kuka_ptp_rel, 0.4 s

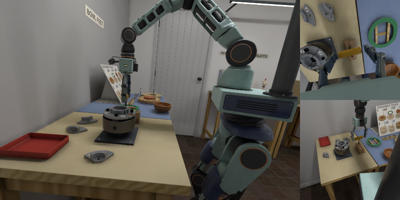R joints 12 39 34 103 -29 47 -164, 511 111 122, 0 0 -100, 33 -94 0, 104. Torso joints 433. Base. Camera 201 704 268, 29 -93 -22, -95 -31 8

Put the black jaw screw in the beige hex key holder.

PTP_REL {A1 0.55, A2 -3.37, A3 1.99, A4 0.15, A5 2.17, A6 3.02, A7 -0.07}
